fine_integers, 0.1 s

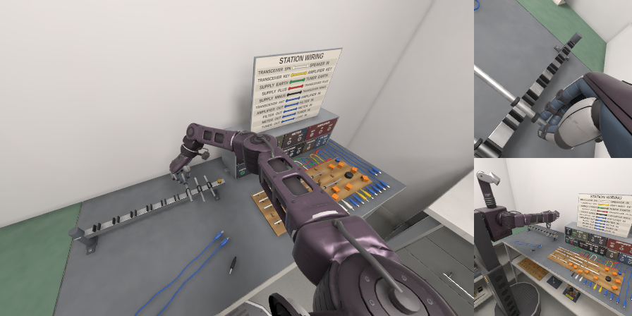R 582 -46 972, -6 0 -100, -3 100 0, 4, tips 13 29 105, 20 46 105, 5 45 105, -9 35 48, -18 35 44. Base. Head -28 42. Camera 125 -41 1458, 65 -35 -67, -47 -88 0
58214,-4562,97206,405,-30814,55,367,1259,2937,10456,1970,4582,10544,503,4546,10538,-887,3548,4833,-1821,3453,4352,0,0,0,-4897,7344

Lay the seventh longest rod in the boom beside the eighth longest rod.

58313,-4512,96736,137,-31000,46,0,1381,3892,10174,1895,4215,10439,458,4106,10355,-902,3567,4833,-1792,3455,4341,-1,2,4,-4872,7341
